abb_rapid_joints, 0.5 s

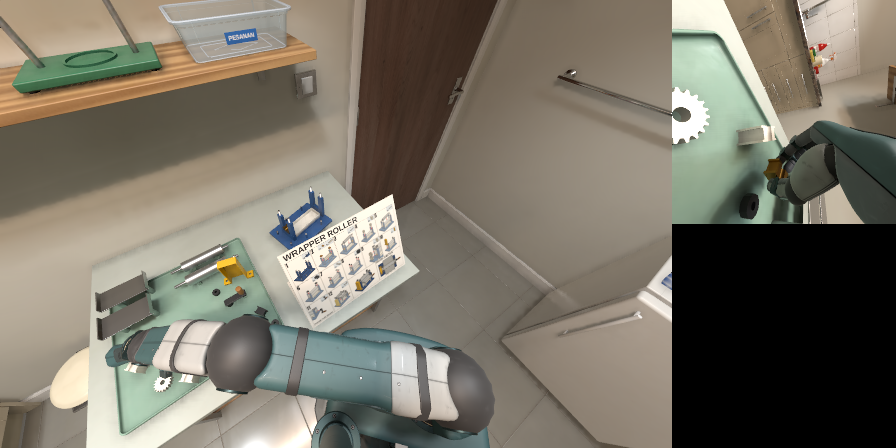R joints -95 69 62 -2 -40, -1 781 52, 35 36 -86, -59 80 10, 18, tips 15 32 124, 22 64 125, 4 67 125. Torso joints 660. Base. Camera 12 190 803, 59 13 -80, 21 -98 0
MoveAbsJ [-95.2,68.9,61.6,-1.6,-39.7], vmax, fine, tool0;
g_MoveTo 18.1;
Set_thumb [15.1,32.5,124.2];
Set_index [21.6,64.1,125.0];
Set_middle [3.7,67.1,124.7];
Set_torso [660.1];
Set_base [0.0,0.0,0.0];

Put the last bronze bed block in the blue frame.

MoveAbsJ [-89.8,50.7,84.3,-5.9,-39.8], vmax, fine, tool0;
g_MoveTo 2.9;
Set_thumb [15.1,41.6,121.2];
Set_index [20.4,58.1,123.0];
Set_middle [4.7,63.6,124.2];
Set_base [-0.3,0.0,0.0];
